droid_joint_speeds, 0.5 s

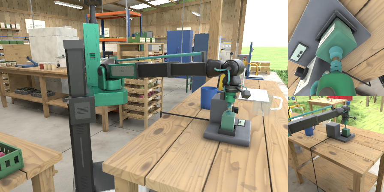R joints 64 96 215 177 0 -96 -162, 437 -777 111, 0 0 -100, -99 -14 0, 0. Torso joints 578. Camera -141 -1447 393, 28 93 -24, 96 -29 0

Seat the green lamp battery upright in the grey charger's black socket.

[0.00, -0.01, 0.000, 0.000, 0.00, 0.01, 0.00, 0.00, 0.000]
